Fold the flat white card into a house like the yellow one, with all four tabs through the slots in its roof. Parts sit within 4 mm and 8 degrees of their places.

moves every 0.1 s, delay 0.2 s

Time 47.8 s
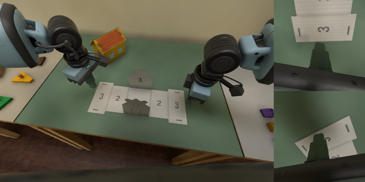C555 R546602311500600500465500406000e614526283 L452600324502600501465501406000e387530282 E498555

R507514499500487500500 L488521498500488501500e495506497
R504520499500493500500 L494524499500493500500
R502519500500497500500 L497521500
R501515500 L499516500
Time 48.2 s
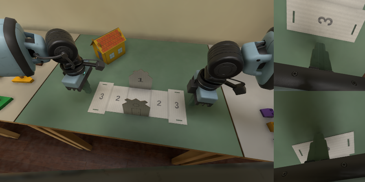C555 R549606311500600500486500401000e617528281 L445608323500600500486500401000e384532280 E498555

R500508500e500506502 L500508500
Re501505499
hold
hold
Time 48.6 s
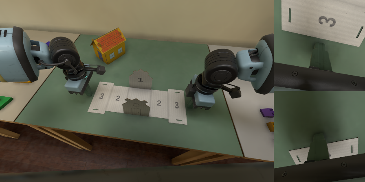C555 R550611311500600500488500401000e617530282 L445612323500600501488501401000e384535280 E498555

R496502499 L504503498
R493501500 L508502497
R492501500 L510502497
R495501500 L507501498
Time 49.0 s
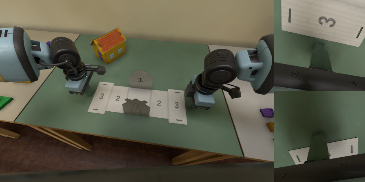C555 R549611311500600500488500401000e617531282 L445612323499600500488500401000e384535280 E498555

R497501500 L505501498
R498500500500500500500 L503500499
R498498500500500499500 L503499499500500500500
R498497500500500498500 L503497499500500501500
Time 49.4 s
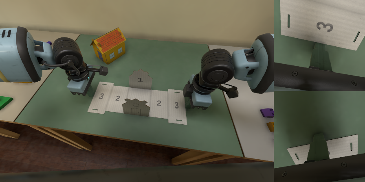C555 R548611311500600500488500401000e615530283 L447612322499600501488500401000e385535281 E498555

R498494500499500497500 L503494499500501504500
R498492500499500495500 L503492499501501505500
R497491501500500494500 L503491500501500506500
R497492501500500495500 L502492500501500505500
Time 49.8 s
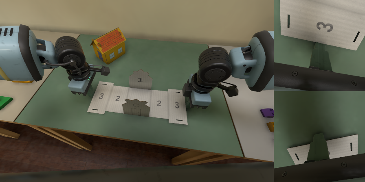C555 R548609311505600499488500401000e614529285 L447611322494600501487500401000e387534282 E498555

R498499500500500500500 L502499500500500500500
R499506500501501506500 L501506500499500494500
R501508499501501509500 L499508501499501491500
R502507499501500509500 L498507501499501492500
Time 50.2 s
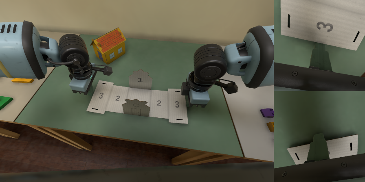C555 R548608311510600499488500401000e610527287 L447609322490599501488500401000e389532283 E498555

R502505500 L498505500499500495500
R501503500 L500503500
R498502500 L502501500
R496500501 L504501499
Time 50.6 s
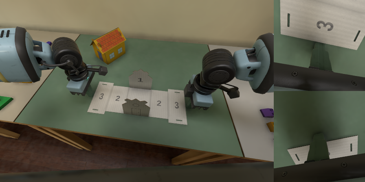C555 R548611311500600500488500401000e616530283 L447612322500600500487500401000e385535281 E498555

R497499501 L503499499
R497497501500500501500 L502497500
R497495500500500503500 L502495500500500498500
R498493500501500505500 L503493499500500496500
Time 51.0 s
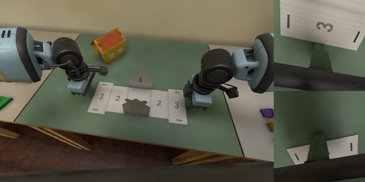C555 R548611311501600500487500401000e615530283 L447612322499600500488500401000e385535281 E498555

R497491500501500505500e510502492 L503492499499500494500
R497489501501500505500 L504490499499501494500
R496488501501500506500 L504488500499501494500
R496488500501500507500 L504487500499500493500
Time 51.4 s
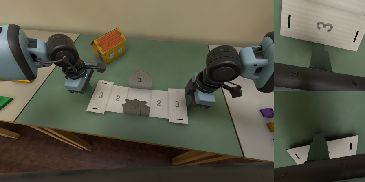C555 R548608311495600501487500401000e618530281 L447609322505600499488500401000e383535280 E498555

R496492500 L504491499
R498497501500500502500
R498499501
hold
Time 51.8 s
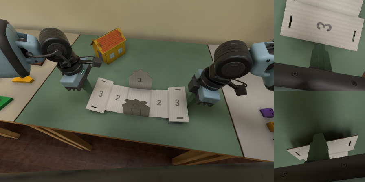C555 R547604311489599502487500401000e621529278 L448605322511599499488500401000e381535278 E498555

R498498500 L502499500500501499500
R495492500501500504500 L504492500500501496500e497495497
R492484501501500508500 L507484499499500492500
R490480502501500509500 L511480498499500491500
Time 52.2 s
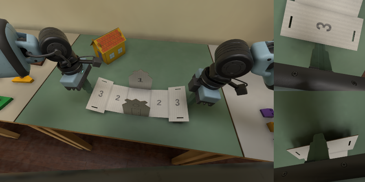C555 R546603311488599501487500401000e621529278 L449604322512599498487500401000e381535277 E498555

R488479502501500508500 L512479498499500493500
R485478502501500505500 L515478498499500495500
R483478502500500503500e493493506 L517477498499500497500
R479477503e490493510 L521477497500500498500
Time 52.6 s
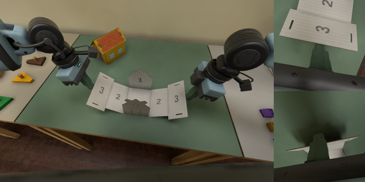C555 R542594311476597503487500401000e623528275 L453596321523597497488500401000e379533276 E498555

R477478504 L524478497
R475481504 L525481496
R475485504501500501500 L525484496500500499500
R475489504501500505500 L526488496499500495500e511495507
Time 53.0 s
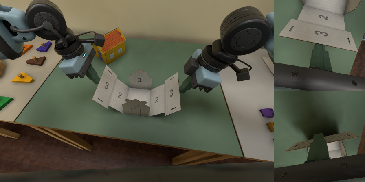C555 R532584312474597503488500401000e618524279 L463586320526597497488500401000e383529278 E498555

R476492504501500509500 L525493497498500491500e505502504
R476496504502500513500 L524497497498500487500e499509502
R477500503502500516500 L522500497498500485500
R478502502502500516500 L520501497498500485500
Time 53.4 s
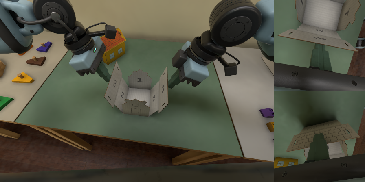C555 R521580314466594504488500401000e612521284 L474581319534594496488500401000e388527282 E498555

R481505502502500514500 L519504497498500486500
R484505503502500513500 L516505498498500487500
R487505502502500512500 L512506499499500488500
R490505501501500509500 L510505499499500491500
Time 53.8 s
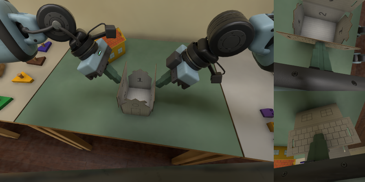C555 R513581315446584507488500401000e614527284 L483582317554584493488500401000e386534282 E498555

R492503500501500505500 L508503498499500494500
R494502501501500503500 L507502499
R495502500500500501500 L505502499
hold
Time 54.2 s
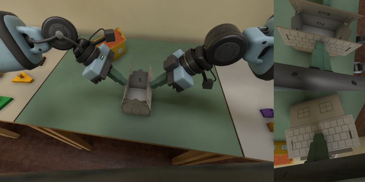C555 R508583315437577508488500401000e615531284 L487584317563577492488500401000e385540281 E498555

hold
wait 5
R499501501 L501500500
R497502501 L503501499
R496502501 L504502499
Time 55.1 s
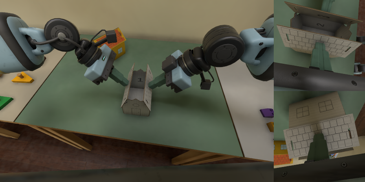C555 R508583316436577508488500401000e615531284 L488585317563577492488500401000e386540282 E498555

R496502500 L505503499
R496503500 L505503500
R496503501e497505503 L504503500
R496503501 L503502500
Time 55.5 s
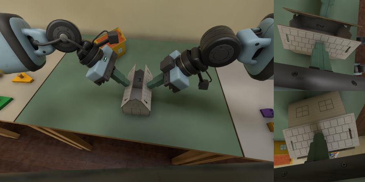C555 R506584316436577508488500401000e613531285 L489585316563577492488500401000e387540282 E498555

R496503501 L503503500
R497502501 L503503500
R498502500 L503503500
R498502500 L502502499
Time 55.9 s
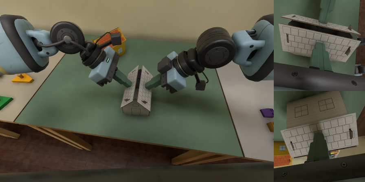C555 R504585316436577508488500401000e612533286 L491586316563577492488500401000e388541283 E498555

R497503500 L502503499
hold
L502502499
hold
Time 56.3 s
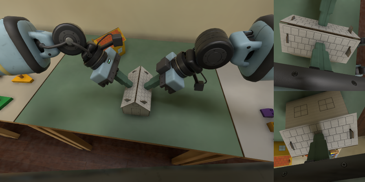C555 R504585316436577508488500401000e611533287 L491587316564577493488500401000e388541283 E498555

hold
R504496499 L496496500
R512490498500500499534 L488490501500501501534
R526484497499500494500 L474484504501500506500e489484492
R537482495498500489540 L463482505502500511540e488475490
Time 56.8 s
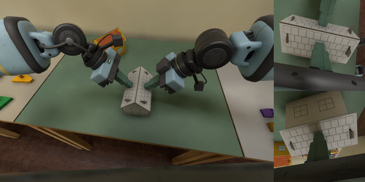C555 R504585316436577508488500401000e612533286 L491586316563577492488500401000e388541283 E498555

R542481494498500486540 L458481505502500514540
R542482494498500486540 L458482505502500514540
R536485495498500488540 L464485505501500512540
R529488496499500490540e507494490 L472488504501500509538
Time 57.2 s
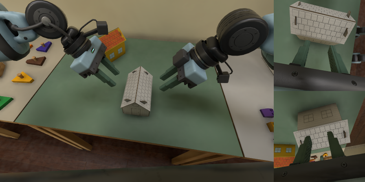C555 R519577314447585507487500401042e618526280 L476579318552585494487500401048e383533279 E498555

R521491498499500493529 L479491504501500507500
R515494498499500495500 L485494503501500505500
R508497499 L493497501500500503500
L498499500
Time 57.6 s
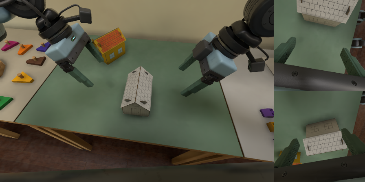C555 R532572313460592505487500401099e623523274 L463573320539592496488501401100e380527275 E498555

hold
hold
hold
hold
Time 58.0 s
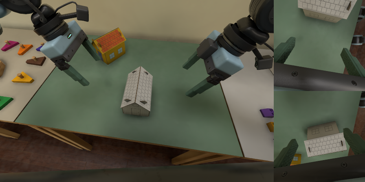C555 R534571312462593505487500401100e623522274 L461572320537593496488500401100e380527275 E498555

hold
hold
hold
hold
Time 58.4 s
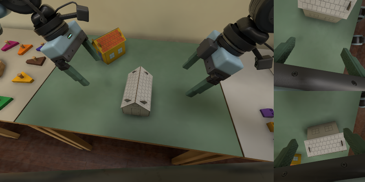C555 R534571312462593505487500401100e623522274 L461572320537593496487500401100e380527275 E498555

hold
hold
hold
hold
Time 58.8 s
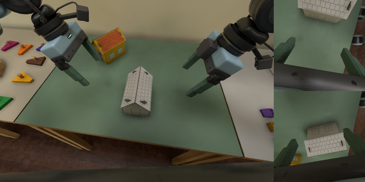C555 R534571312462593505487500401100e623522274 L461572320537593495487500401100e380527275 E498555

done
